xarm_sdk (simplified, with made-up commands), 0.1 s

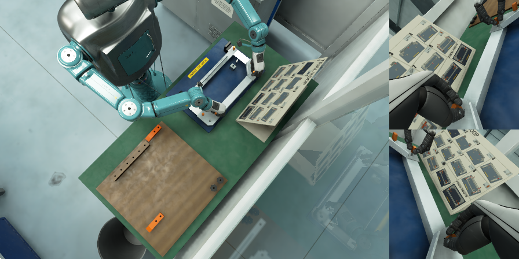R 606 62 77, 0 0 -100, 87 49 0, 5, tips 15 35 125, 21 54 125, 4 55 126. L 610 363 78, 1 0 -100, -86 50 0, 5, tips 15 -35 124, 21 -54 125, 4 -55 126. Base. Camera 757 -278 1201, -15 17 -97, 75 66 0
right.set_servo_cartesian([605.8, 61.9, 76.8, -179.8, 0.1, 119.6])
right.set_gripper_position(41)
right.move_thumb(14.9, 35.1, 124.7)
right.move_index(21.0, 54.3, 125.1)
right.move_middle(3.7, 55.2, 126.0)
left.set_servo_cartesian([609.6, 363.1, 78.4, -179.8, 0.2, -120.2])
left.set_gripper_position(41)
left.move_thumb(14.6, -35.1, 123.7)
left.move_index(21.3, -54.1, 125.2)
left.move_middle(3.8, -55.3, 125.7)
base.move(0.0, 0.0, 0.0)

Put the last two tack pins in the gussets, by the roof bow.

right.set_servo_cartesian([605.9, 62.6, 74.9, -179.7, 0.0, 119.7])
right.set_gripper_position(0)
right.move_thumb(13.6, 41.6, 122.8)
right.move_index(20.7, 52.5, 124.2)
right.move_middle(4.1, 50.8, 124.3)
left.set_servo_cartesian([608.9, 363.9, 74.2, -180.0, 0.1, -120.2])
left.set_gripper_position(0)
left.move_thumb(14.2, -40.7, 122.1)
left.move_index(21.0, -51.4, 124.3)
left.move_middle(4.1, -51.4, 124.5)
base.move(0.0, 0.1, 0.0)
